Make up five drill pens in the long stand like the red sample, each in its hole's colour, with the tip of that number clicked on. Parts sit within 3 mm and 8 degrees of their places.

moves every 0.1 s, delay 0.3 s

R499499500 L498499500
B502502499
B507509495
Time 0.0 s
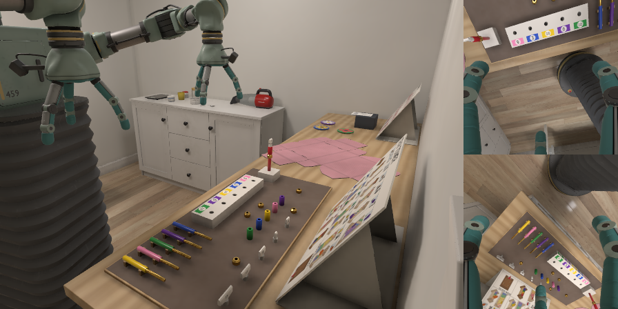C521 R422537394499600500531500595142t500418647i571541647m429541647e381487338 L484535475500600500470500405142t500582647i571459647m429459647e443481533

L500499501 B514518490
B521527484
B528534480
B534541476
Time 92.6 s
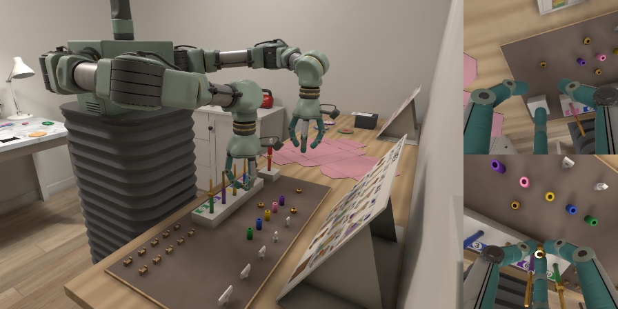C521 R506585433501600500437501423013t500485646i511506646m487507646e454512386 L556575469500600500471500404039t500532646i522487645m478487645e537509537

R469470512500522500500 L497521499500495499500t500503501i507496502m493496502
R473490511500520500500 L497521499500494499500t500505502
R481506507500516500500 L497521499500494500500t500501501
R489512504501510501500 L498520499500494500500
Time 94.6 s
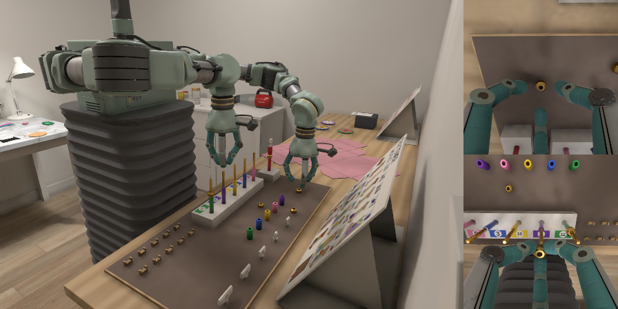C521 R492574438500600500411500455013t500485646i511507646m487507646e450508383 L555603467500600500494500400043t500529647i525485646m475485646e537527533

hold
L498498501
L497497501
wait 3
R498504499499501501500
R497509498
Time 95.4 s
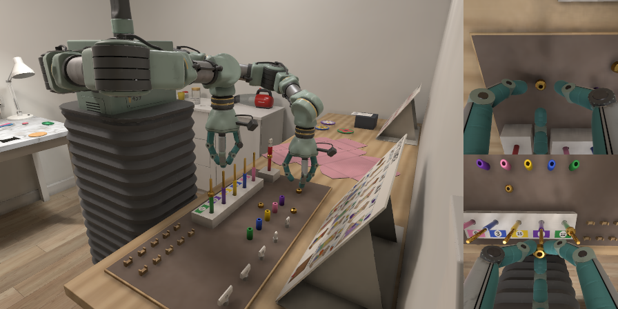C521 R492574438500600500411500455013t500485646i511507646m487507646e450508383 L554603467500600500494500400043t500529647i525485646m475485646e537526534

R497510498
R498508499
R499507500
R499508500
R499511500
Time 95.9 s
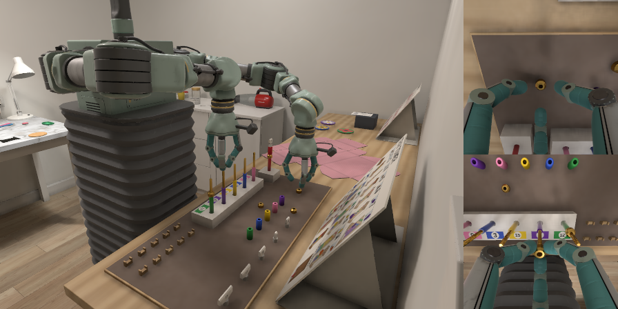C521 R492577438499600499411499455013t500485646i511507646m487507646e450510383 L554603468500600500494500400043t500529647i525485646m475485646e537526534

R498514500
R498518500
R498521500
R499522500
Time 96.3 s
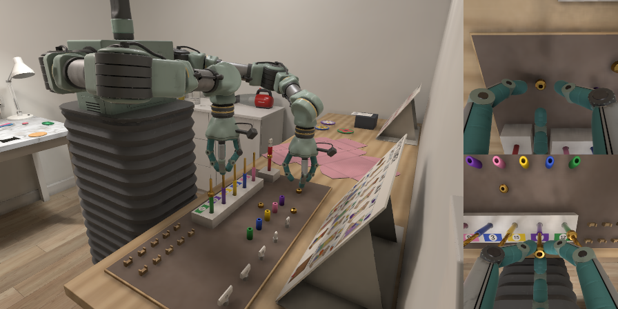C521 R492581438499600499411499455013t500485646i511507646m487507646e450512383 L554603468500600500494500400043t500529647i525485646m475485646e537526534

R499520500
R499515500
R498509500
hold
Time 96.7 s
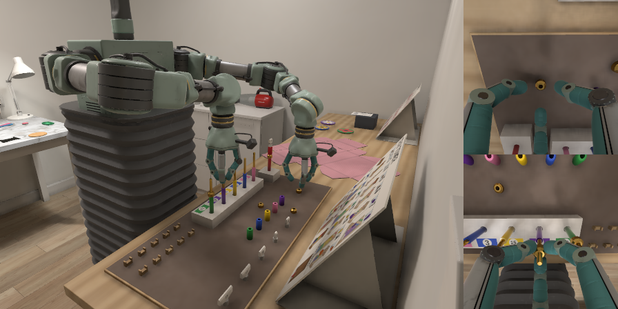C521 R492588438499600499411499455013t500485646i511507646m487507646e450517383 L554603467500600500494500400043t500529647i525485646m475485646e537526534

hold
hold
hold
hold
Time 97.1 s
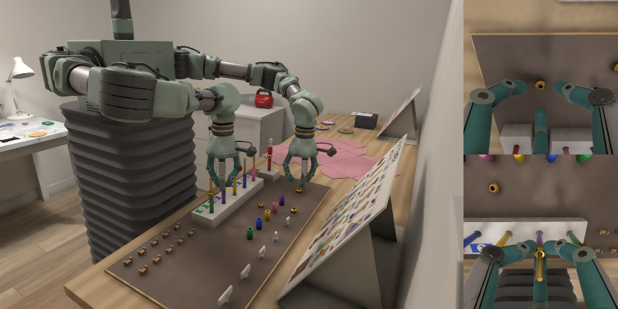C521 R492592438499600499411499455013t500485646i511507646m487507646e450519383 L554603467500600500494500400043t500529647i525485646m475485646e537526534

hold
R499500500
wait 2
Rt500506498i492497497m509495496 L498509500t500495500i497502500m503502500
Rt500500501i499500500m501500500 L498519501499500499500
Rt500498500i501501500m499501500 L497524501t500495500i497502500m503502500
R498498500t500497500i502501500m498501500 L498520501t500495500i496502500m504502500
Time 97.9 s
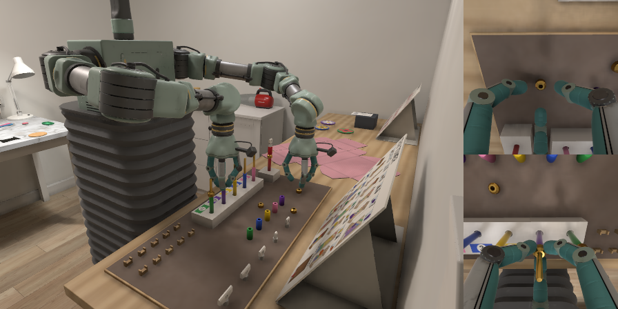C521 R492592438499600499411499455013t500485646i511507646m487507646e450519383 L554603467500600500494500400042t500529647i525485646m475485646e537527534

R498489500t500496499i503502499m497502499 L499512500t500495500
R498477500t500492500i509505500m493504500 L499506500t500495500i496502500m504502500
R498460499i509505500m493504500 Lt500495500i496502500m504502500
R497448497 Lt500495500m503502500
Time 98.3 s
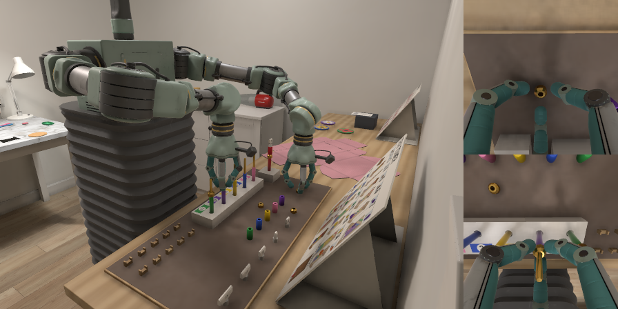C521 R492592438499600499411499455018t500482646i513508647m485508647e450519383 L554610468500600499494499400032t500523647i521488646m479488646e536532534

R489444488 Lt500495500i496502500m504502500
R479446477t500499500m499501500 Lt500495500i496502500m504502500
R468454464 Lt500495500i496502500m504502500
R463461457e451479469 L498497500t500495500i496502500m504502500
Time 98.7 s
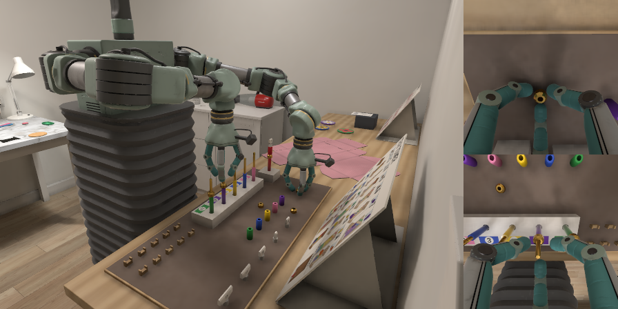C521 R491578437499600499411499455034t500475646i521512646m478512646e448508382 L554611468500600499494499400022t500516647i518490646m482490646e536532533

R459469453 L498490500t500499500i500501500m500501500
R458473452 L498480500t500495497i494504497m506504497
R457477451 L495466501t500490494i488508493m512508493
R457479450500500500500 L489456503t500487492i483510490m516509490
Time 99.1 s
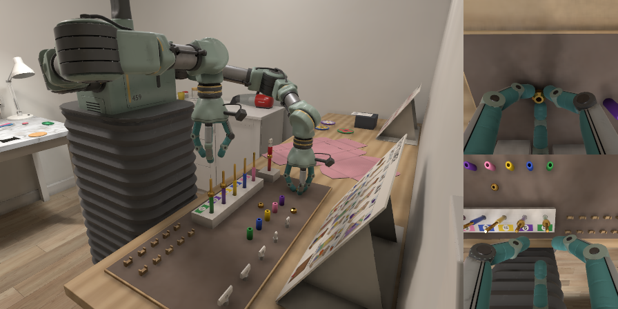C521 R481563425500600500411499455036t500474646i522513646m477513646e433499371 L554611468500600499494499400015t500512647i515491647m485491647e536531534

R456482450 L480450505
R456485450 L471449507t500489494
R457488452 L462452509m514508492
R461492455 L457456510
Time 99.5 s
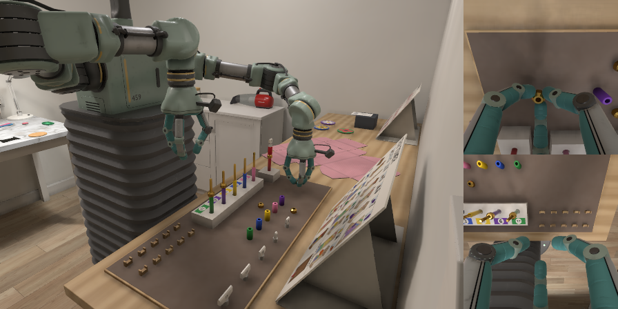C521 R467555407500600500411500455036t500474646i522513646m477513646e409496362 L552600468501600499494499400012t500511646i514492646m487492645e537524537

R469498464499500500500 L453461512
R478503474 L451465512e500485508
R487504486 L451471513e500491506
L453477512
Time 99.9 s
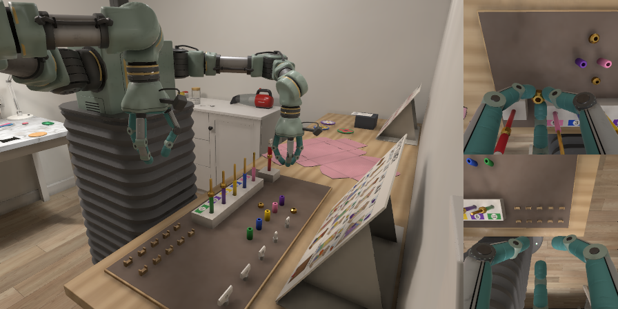C521 R453551391500600501411500455036t500474646i522513646m477513646e388496359 L539584471501600499494499400012t500511646i514492646m487493645e538515542

L461488511
L470496508
L482501505i483510490m514507493
hold
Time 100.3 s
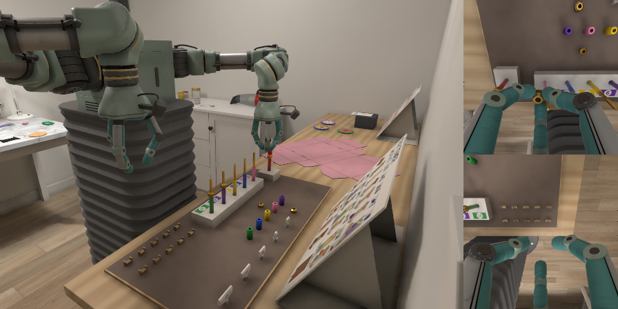C521 R449553385500600500411500455036t500474646i522513646m477513646e383497359 L523574474501600499494499400012t500511646i514492646m487493645e538512543

hold
hold
hold
hold
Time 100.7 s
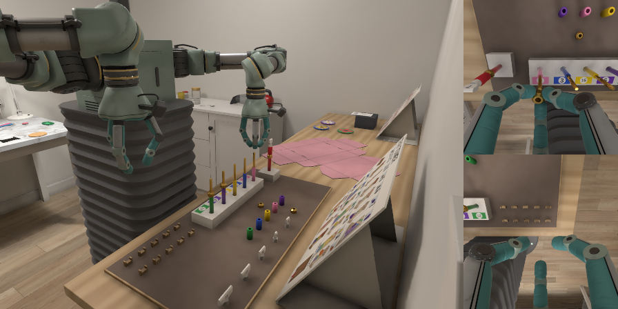C521 R449553385500600500411500455036t500474646i522513646m477513646e383497359 L517574476501600499495500400012t500511646i514492646m487492646e538512543

R500498502 L500499502
R501498503
Lt500490495m515507492
R500498502
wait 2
